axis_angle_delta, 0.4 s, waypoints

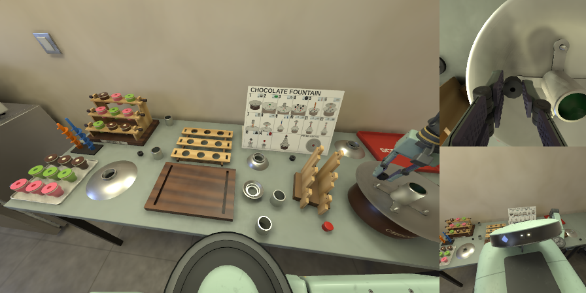R 578 -500 147, 0 0 -100, -66 -75 0, 23. Base. Camera 237 10 550, 70 9 -71, 12 -99 0

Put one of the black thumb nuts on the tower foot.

position: -1.4 -0.1 -0.7; rotation: 0.74 -0.17 -0.65 0.1; gripper: 1.4
base: 0.0 0.0 0.0
